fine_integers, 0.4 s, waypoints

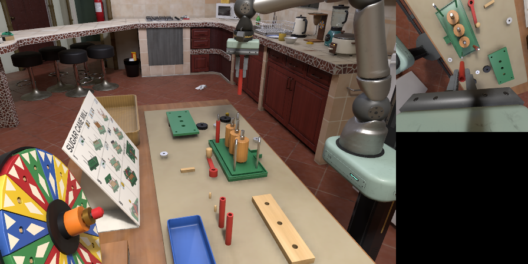R 466 -183 311, 0 0 -100, 92 -38 0, 14. Base. Camera 848 803 592, -20 -87 -45, -98 22 1
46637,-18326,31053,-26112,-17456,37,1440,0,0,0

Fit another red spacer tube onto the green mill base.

46566,-18555,24768,-26109,-17464,50,40,-2,-1,0
